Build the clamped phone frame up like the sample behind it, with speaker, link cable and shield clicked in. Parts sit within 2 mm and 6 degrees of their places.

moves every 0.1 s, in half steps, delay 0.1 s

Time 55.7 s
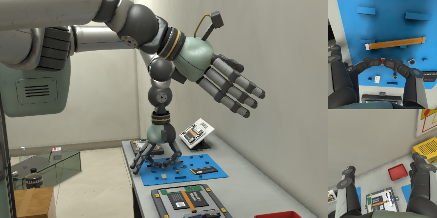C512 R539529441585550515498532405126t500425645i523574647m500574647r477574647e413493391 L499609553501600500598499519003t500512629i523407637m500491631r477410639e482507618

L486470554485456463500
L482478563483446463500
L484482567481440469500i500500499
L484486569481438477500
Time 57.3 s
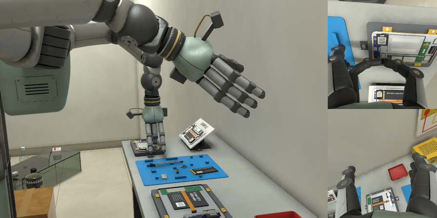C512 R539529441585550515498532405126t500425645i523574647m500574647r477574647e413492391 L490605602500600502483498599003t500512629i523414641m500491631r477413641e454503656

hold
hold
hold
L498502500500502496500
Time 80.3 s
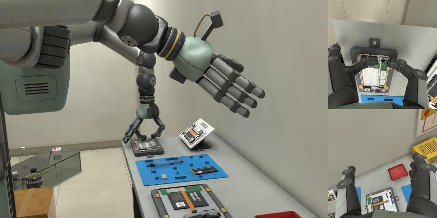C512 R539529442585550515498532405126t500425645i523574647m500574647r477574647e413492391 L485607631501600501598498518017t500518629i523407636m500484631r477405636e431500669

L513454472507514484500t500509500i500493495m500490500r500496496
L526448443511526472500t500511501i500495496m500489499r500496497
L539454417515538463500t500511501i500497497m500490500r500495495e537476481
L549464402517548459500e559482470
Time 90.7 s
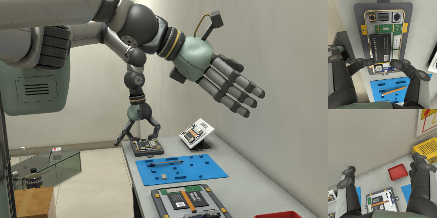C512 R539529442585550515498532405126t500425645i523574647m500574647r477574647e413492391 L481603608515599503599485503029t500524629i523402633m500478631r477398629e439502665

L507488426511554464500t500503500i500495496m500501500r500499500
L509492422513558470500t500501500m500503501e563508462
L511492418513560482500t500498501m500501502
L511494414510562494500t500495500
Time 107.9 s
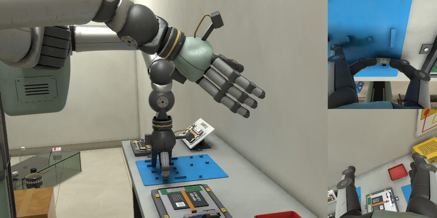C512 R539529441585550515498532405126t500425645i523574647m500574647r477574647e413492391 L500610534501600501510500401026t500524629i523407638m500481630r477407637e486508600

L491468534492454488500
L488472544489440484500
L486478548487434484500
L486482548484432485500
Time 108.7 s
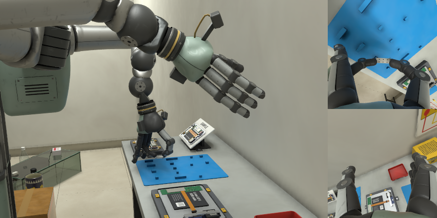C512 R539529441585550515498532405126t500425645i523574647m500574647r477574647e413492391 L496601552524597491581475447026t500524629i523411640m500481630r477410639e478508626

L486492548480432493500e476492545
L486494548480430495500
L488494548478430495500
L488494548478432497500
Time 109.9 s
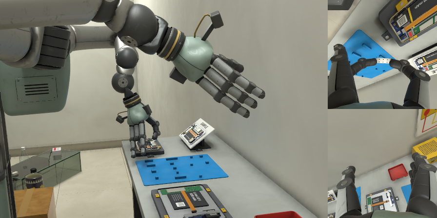C512 R539529441585550515498532405126t500425645i523574647m500574647r477574647e413492391 L490597582540592499544482588026t500524629i523411640m500481630r477410639e459508652

L488498548480432505500e473470519
L488498548480430507500e471486523
L488500548480430507500e465498527
L490500548480432507500e465498527
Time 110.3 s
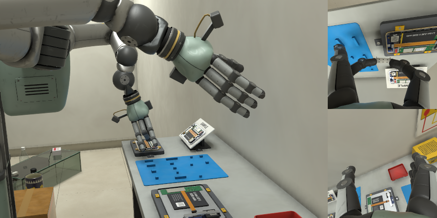C512 R539529441585550515498532405126t500425645i523574647m500574647r477574647e413492391 L488597593536593503495499600026t500524629i523411640m500481630r477410639e451504658

L490502548482432507500e463498523
L488502548482430509500e467498521
L490500546484432509500
L490502546486432510500
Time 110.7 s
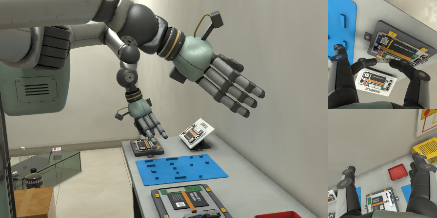C512 R539528441585550515498532405126t500425645i523574647m500574647r477574647e413492391 L486598603528596506446511583026t500524629i523411640m500481630r477410639e443504663

L490504548486430512500
L490504548486430514500e469496515
L490506546485430516500e476482511
L492508544487432516500e484486505
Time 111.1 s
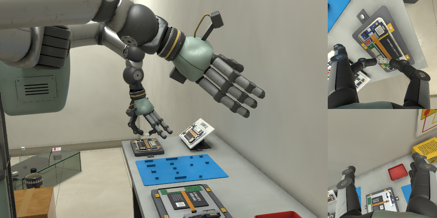C512 R539529441585550515498532405126t500425645i523574647m500574647r477574647e413492391 L484599614516599506410512542026t500524629i523411640m500481630r477410639e436504667

L492510544491434518500e488498506
L493514542491440518500e490502506
L493518536493448516500e494508504
L493522526496464510500e498512500
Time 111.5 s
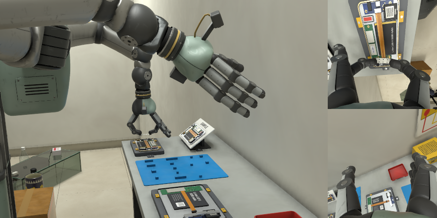C512 R539528441585550515498532405126t500425645i523574647m500574647r477574647e413492391 L482601623501600502400501496026t500524629i523411640m500481630r477410639e433502668

L494522514498480506500
L498510506500492502500
hold
hold
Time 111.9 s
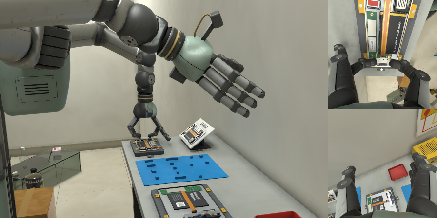C512 R539529442585550515498532405126t500425645i523574647m500574647r477574647e413492391 L481605625497600500402497482026t500524629i523411640m500481630r477410639e432504669

L498500500500500500500
hold
L498500500500500498500
L498504500502500496500
L498506500502500496500
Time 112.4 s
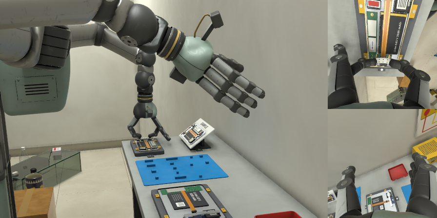C512 R539529442585550515498532405126t500425645i523574647m500574647r477574647e413492391 L481606625498600501402498482026t500524629i523411640m500481630r477410639e432504669

L498508498
L498506500
hold
hold
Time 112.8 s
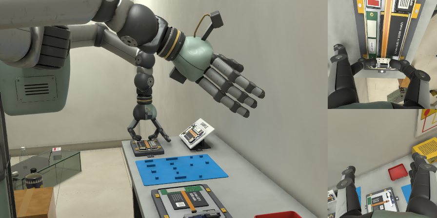C512 R539529441585550515498532405126t500425645i523574647m500574647r477574647e413492391 L481607625499600501402499482026t500524629i523411640m500481630r477410639e432505669

hold
Lt500498499i500497498m500502500r500498499
Lt500499500i500499500m500501500r500499500
Lt500501500m500499500
hold
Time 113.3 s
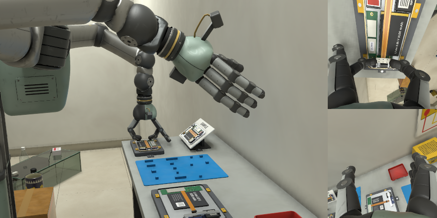C512 R539529442585550515498532405126t500425645i523574647m500574647r477574647e413492391 L481607625499600501402499482026t500524629i523411640m500481631r477410639e432505669

Lt500502500i500501500m500498500
Lt500503500i500494496m500495500r500494495
Lt500502500i500490493m500496500r500491493
Lt500501500i500489492r500493495
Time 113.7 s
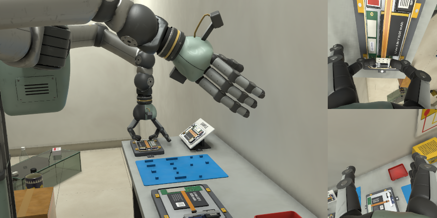C512 R539529442585550515498532405126t500425645i523574647m500574647r477574647e413492391 L481607625499600501402499482031t500526629i523408638m500478631r477410639e432505669

Lr500494495
Li500495496r500491492
L498496500i500497497
L498490500i500498498r500492493
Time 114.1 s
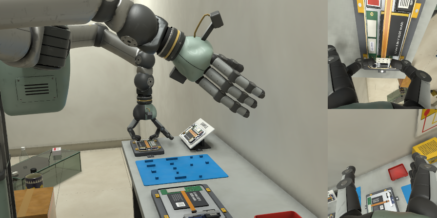C512 R539529442585550515498532405126t500425645i523574647m500574647r477574647e413492391 L481607625499600501402499482033t500527629i523399631m500476631r477405635e432505669

L498490500i500498498r500493494
L498494500i500496497r500493494
Lr500496496
Li500498498
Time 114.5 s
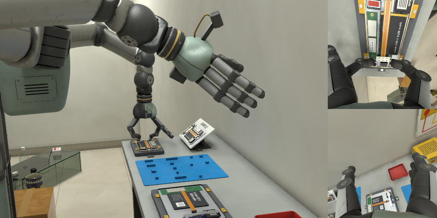C512 R539529441585550515498532405126t500425645i523574647m500574647r477574647e413492391 L481606625499600501402499482033t500527629i523399630m500476631r477398630e432505669

hold
Lt500496500m500503500
Lt500495500m500505500
Lt500495500m500505500
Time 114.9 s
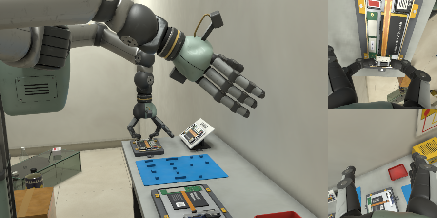C512 R539529442585550515498532405126t500425645i523574647m500574647r477574647e413492391 L481606625499600501402499482032t500526629i523397629m500476631r477397629e432505669

L498498502500500498500t500496500m500505500
L496500502m500504500
L496500500500500496500t500497500
L498502500t500497500
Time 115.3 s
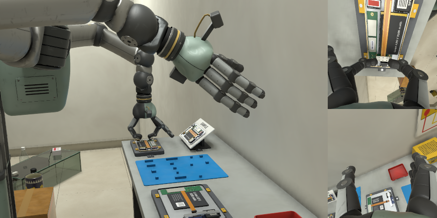C512 R539529442585550515498532405126t500425645i523574647m500574647r477574647e413492391 L481606625500600502402500482020t500521629i523397629m500483631r477397629e431505669

Lt500497498i500502501m500507497r500502502
L498504500t500500499i500500499m500501500r500500501
L498510500t500499500i500499499
L498514502i500499499m500497501
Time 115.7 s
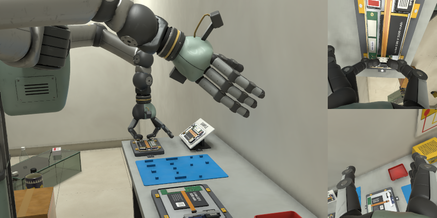C512 R539529441585550515498532405126t500425645i523574647m500574647r477574647e413492391 L481607625501600502402501482015t500519629i523399630m500486630r477397629e431505669

L498516502
L498520502r500498498
L498520502m500498502r500498498
L498522502t500499501m500501501r500499499
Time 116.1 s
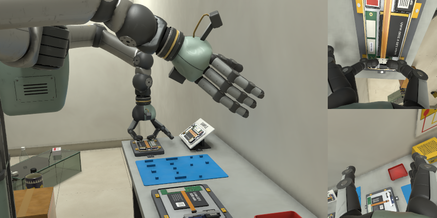C512 R539528441585550515498532405126t500425645i523574647m500574647r477574647e413492391 L481608625501600502402501482015t500518627i523398629m500485628r477399631e431506669

Lt500495499i500501502m500508498r500501501
L498514502t500490497i500503503m500515494r500504503
L500498502t500486494i500506505m500521489r500506505
L504488504t500488497i500506505m500514493r500507505
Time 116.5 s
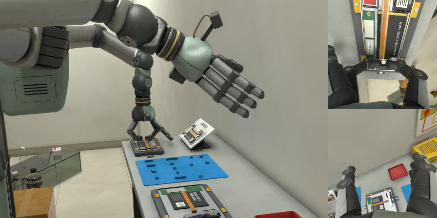C512 R539529441585550515498532405126t500425645i523574647m500574647r477574647e414492391 L480608625500600502402501482002t500514624i523400631m500494624r477402633e431506669

L500488502t500506505i500497497m500487508r500494495
Lr500493494
Li500495496r500493494
Lr500497497
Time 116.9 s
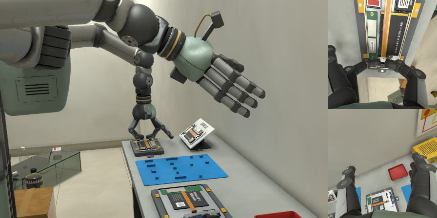C512 R540529442585550515498532405126t500425645i523574647m500574647r477574647e413492391 L481607625501600502402501482007t500514627i523400631m500489629r477400632e431506669

hold
Lt500499500m500501500
L498492500t500503500m500497500
L496480500t500506500m500494500
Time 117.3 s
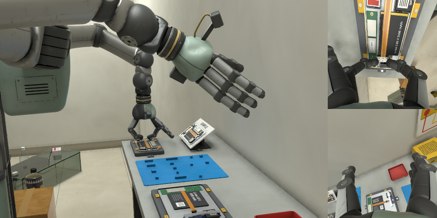C512 R539529442585550515498532405126t500425645i523574647m500574647r477574647e413492391 L481607625501600502402501482015t500517629i523397629m500485631r477398629e431506669

L488462498502500492500t500510501m500490500
L478444493509500482500t500511501m500489500
L468430489513500474500t500510501m500491500
L463426485513500470500t500507501m500494500e458464509
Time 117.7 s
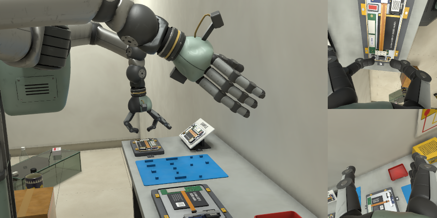C512 R539529442585550515498532405126t500425645i523574647m500574647r477574647e413492391 L479597624510599506402511482035t500526629i523397629m500474631r477397629e426503671

L467436485513500472500t500504500e470480507
L480464491509500482500
hold
hold
